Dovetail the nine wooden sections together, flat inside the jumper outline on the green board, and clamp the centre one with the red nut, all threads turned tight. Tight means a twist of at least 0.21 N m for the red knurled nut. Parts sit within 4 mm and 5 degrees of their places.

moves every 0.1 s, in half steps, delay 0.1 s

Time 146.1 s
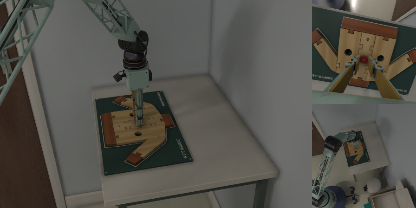C532 R475714566500600500482500598032e432545495

R502498499500542500500
R500498500500530500500
R500498500500526500500
R500498500500526500500
R500498500500526500500
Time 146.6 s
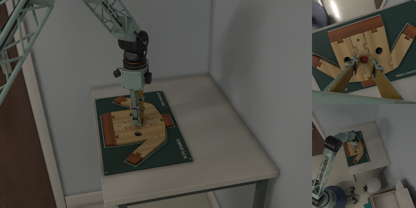C532 R475714566500600500528500596032e432545495

R500498500500526500500
R502498499500526500500
R502498499500526500500
R500498500500526500500
R500498500500526500500
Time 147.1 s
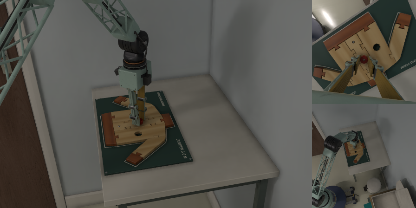C532 R475714566500600500551500586032e432545495

R500498500500526500500
R500498500500526500500
R500498500500526500500
R500498500500526500500
R502498499500526500500
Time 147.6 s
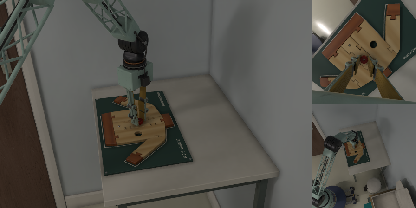C532 R475714566500600500571500571032e432545495

R500498500500526500500
R500498500500526500500
R500498500500528500500
R500498500500528500500
R500498500500526500500
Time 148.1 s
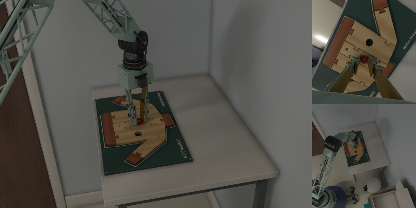C532 R475714566500600500585500552032e432545495

R500498500500526500500
R500498500500526500500
R500498500500538500500
R500498500500560500500
R500498500500572500500
